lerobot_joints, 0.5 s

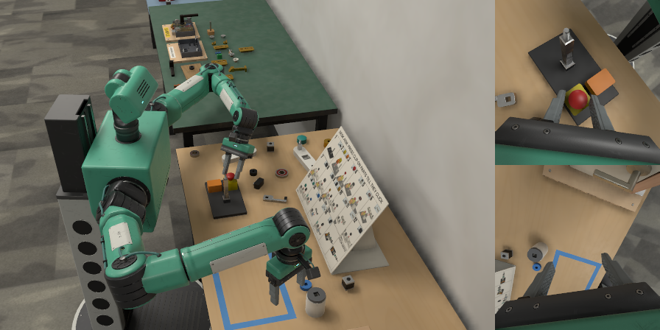R joints 140 66 -127 90 -71 100 65, 546 -503 243, 0 0 -100, -71 -70 0, 80. L joints 85 66 -83 135 114 -74 -54, 354 180 74, -24 -43 -87, -87 49 0, 41. Torso joints 490. Base. Camera 497 -1443 1325, -4 80 -60, 100 5 -1
{"right_j1.pos": 140.3, "right_j2.pos": 65.7, "right_j3.pos": -126.7, "right_j4.pos": 90.2, "right_j5.pos": -71.2, "right_j6.pos": 100.1, "right_j7.pos": 65.3, "right_grip.pos": 73, "left_j1.pos": 85.1, "left_j2.pos": 66.3, "left_j3.pos": -83.3, "left_j4.pos": 135.1, "left_j5.pos": 113.6, "left_j6.pos": -74.2, "left_j7.pos": -53.6, "left_grip.pos": 37, "t1.pos": 490.1, "forward.pos": 0.0, "left.pos": 0.0, "turn_left.pos": 0.0}

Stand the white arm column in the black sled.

{"right_j1.pos": 140.2, "right_j2.pos": 65.8, "right_j3.pos": -126.8, "right_j4.pos": 90.3, "right_j5.pos": -71.3, "right_j6.pos": 99.8, "right_j7.pos": 65.3, "right_grip.pos": 73, "left_j1.pos": 90.6, "left_j2.pos": 62.2, "left_j3.pos": -83.3, "left_j4.pos": 125.6, "left_j5.pos": 109.5, "left_j6.pos": -85.5, "left_j7.pos": -55.6, "left_grip.pos": 68, "t1.pos": 492.2, "forward.pos": 0.0, "left.pos": 0.0, "turn_left.pos": 0.0}
